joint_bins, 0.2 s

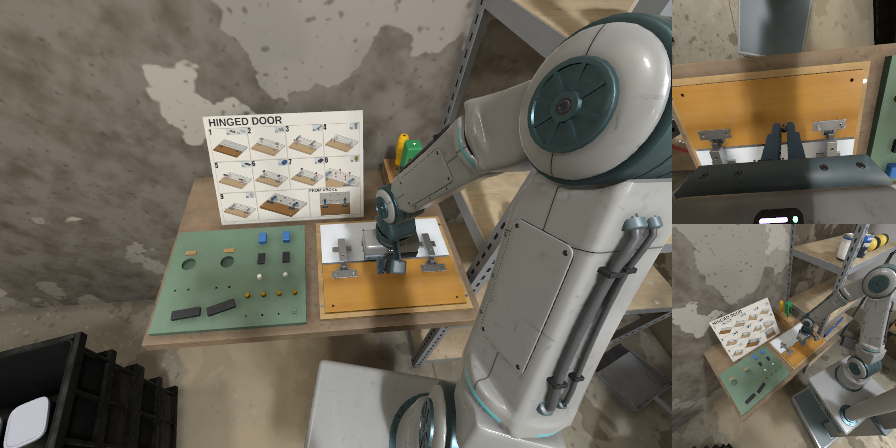R joints 5 18 26 135 -15 30 20, 389 110 71, 0 1 -100, -23 97 1, 8. Torso joints 544. Base. Camera -1 162 687, 63 10 -77, 16 -99 0

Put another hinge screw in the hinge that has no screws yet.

149 132 124 121 129 131 101 0 128 128 128 128
